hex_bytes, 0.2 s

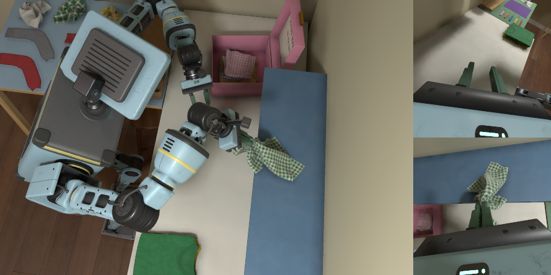R 117 1184 569, 63 78 3, 5 0 -100, 3. L -25 1399 798, 24 58 -78, -96 1 -28, 36. Base. Camera 2399, -1 90 44, 100 1 0

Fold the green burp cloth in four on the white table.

7217C175D7DF78A829F27800800800800800800AC5800800800
